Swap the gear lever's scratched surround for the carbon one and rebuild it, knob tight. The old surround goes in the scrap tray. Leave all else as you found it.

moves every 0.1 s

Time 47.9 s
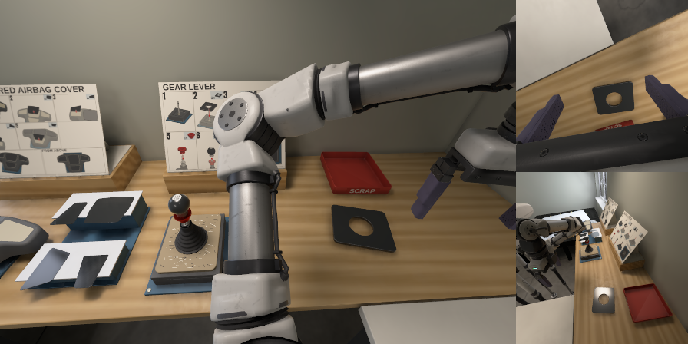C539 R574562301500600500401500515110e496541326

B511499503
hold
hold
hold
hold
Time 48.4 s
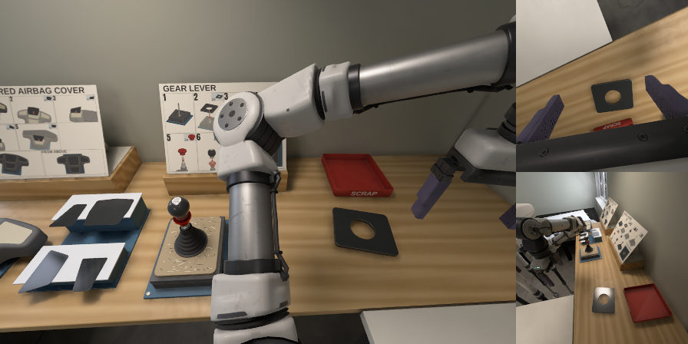C539 R574562301500600500401500515110e496541328

hold
hold
R488501503500500500462
R475502507
R460502511500499500500e454500492
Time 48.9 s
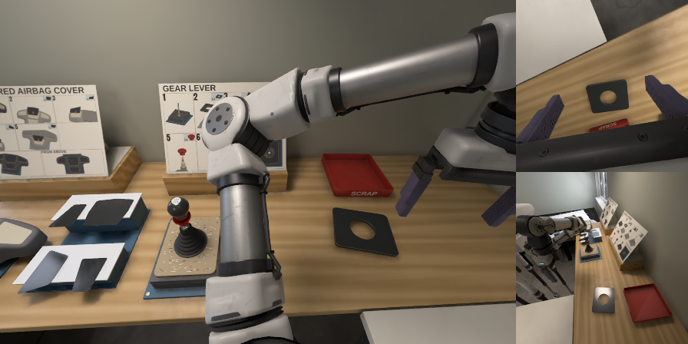C539 R567563303500600500401500515110e491543328

R451503513e442500487
R446503513500499500500e438501481
R446503514e438501474
R447503514499499501500e440501469
R447503514e444502465
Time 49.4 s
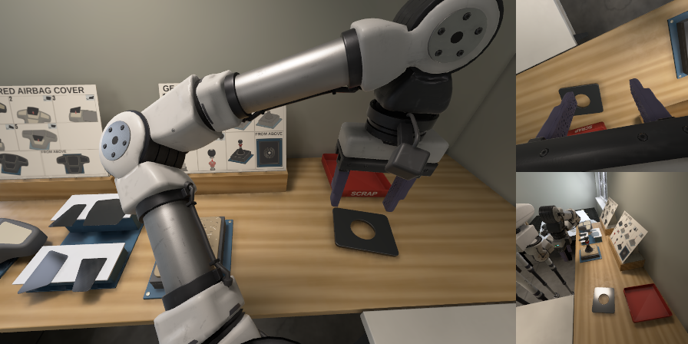C539 R538565310501600500401501513072e458543317

R446504514500499500500e447504461
R446504514500499500500e450501453
R446503514500499501500e455501451
R446503514500499501500e462501450
R447503515e468499449
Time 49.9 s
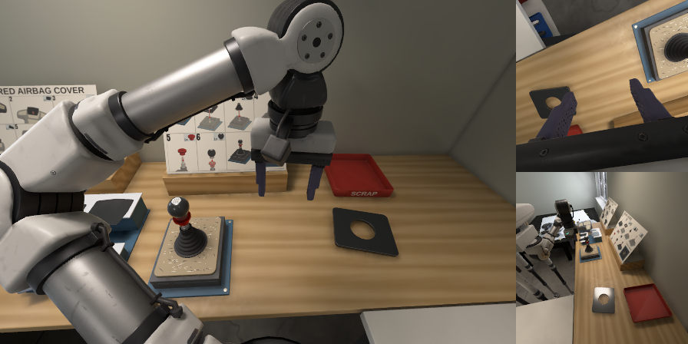C539 R509567318501600500401501511072e432545292

R447504515500499500500e474498449
R446503514e479501454
R446503514500499501500e484500457
R447504515500498501500e488502464
R447504515e492499467
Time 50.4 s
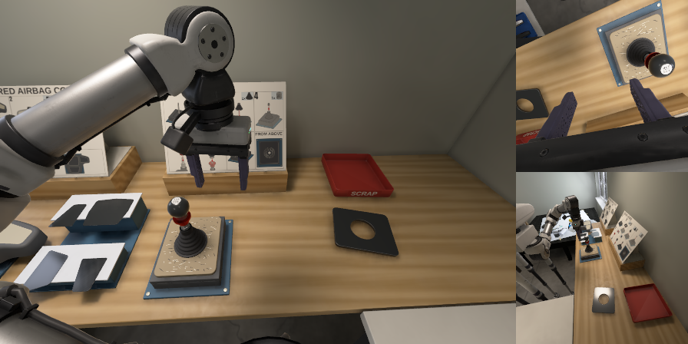C539 R479569326500600499400501509072e422545268

R446504515e493503474
R448505514e493508481
R454516513501499500500e495506481
R463527511e495508483
R479530506500499501500e494512491
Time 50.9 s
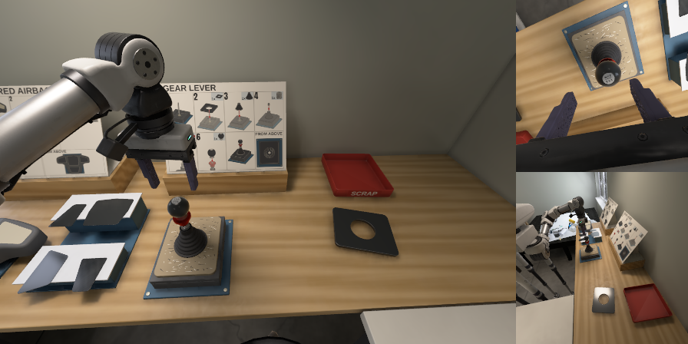C539 R456575332501600500400501508072e418548256

R493526503e495512497
R500515501
R500505500
hold
hold
R500509500500500500488
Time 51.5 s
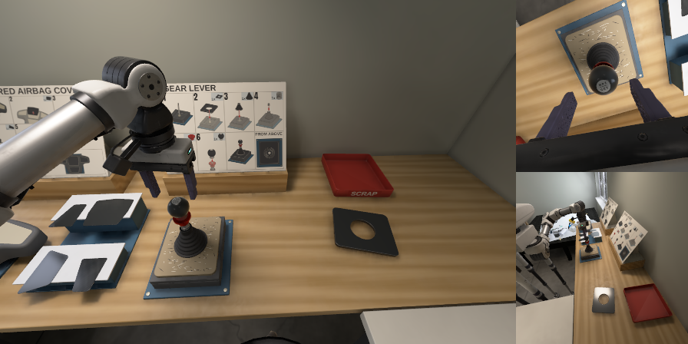C539 R454583333500600500400500507072e417552255

R500518500
R499523501
R499524501
R499522500
R500518500501500500500
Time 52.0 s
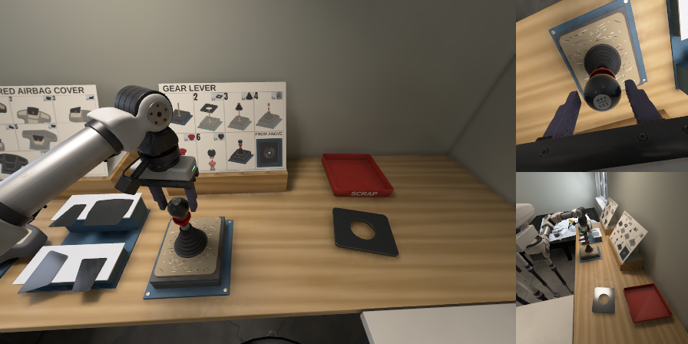C539 R454594333500600500400500507060e415558255

R500511500
hold
hold
hold
R500500500500500500460
R500500500500500500460
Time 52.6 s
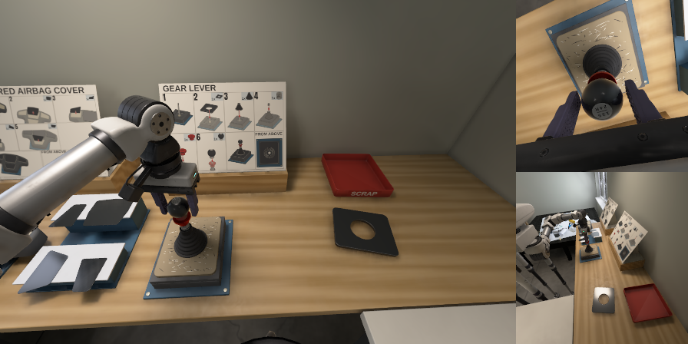C539 R454597333500600500400500507059e414560254

R500500500500500500460
R500500500500500500460
R501500500500500500490
R501500500500500500490
R500500500500496500490
R500500500500488500500
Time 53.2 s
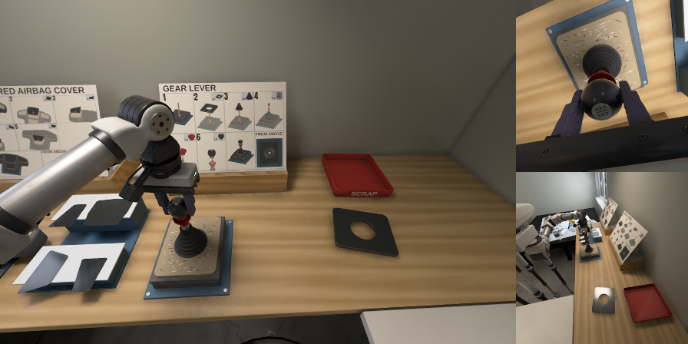C539 R454597333500600500400500506046e414560254

R500500500500474500500e503488496
R501500500500458500500
R501500500499448500500
R501500500499445499500e507477493
R501500500499445499500
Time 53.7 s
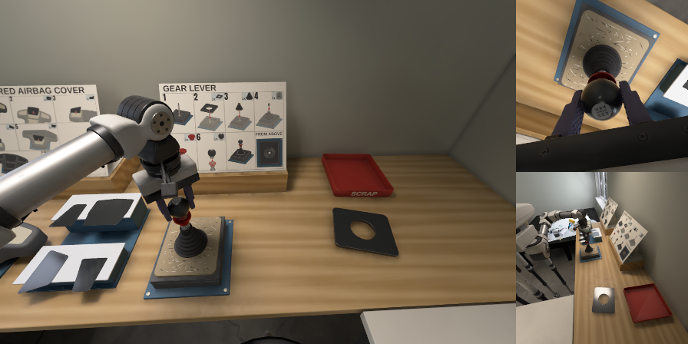C539 R454597333500600500430500428046e417551251

R501500500499446500500e504488497
R501500500499446500500e501496498
R501500500499446500500e499502501
R501499500499446500500e501498500
R501499500499446500500e500501502
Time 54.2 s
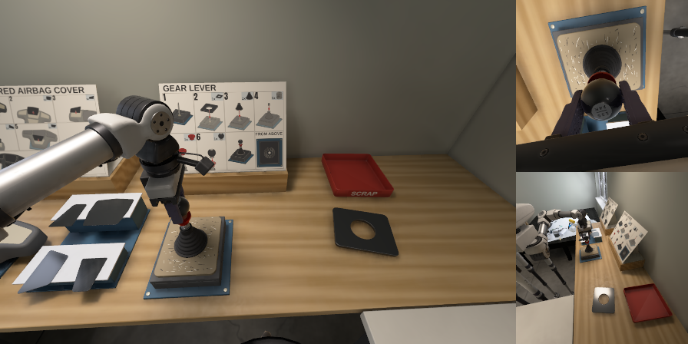C539 R454597333500600501523501403046e418547249

R501499501499445500500e499503503
R501499501499445499500e499502503
R501499501499446499500e500499502
R501499501499446499500e500499501
R501499501499445499500e501498501
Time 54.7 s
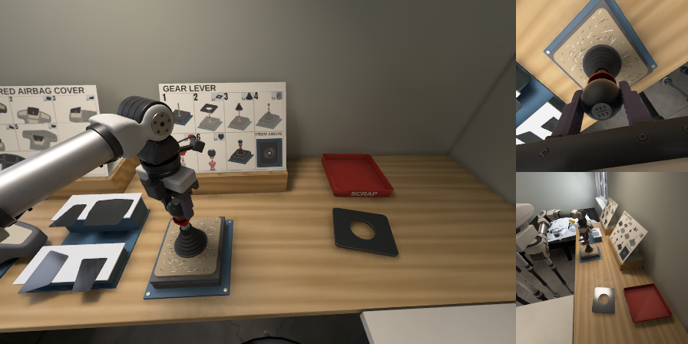C539 R454597333499600501591501459046e418547250

R501499501499445499500e500500501
R501499501500446499500e498506503
R501499501500446499500e500501501
R501499501500446499500e500501501
R500499501500445499500e501498500
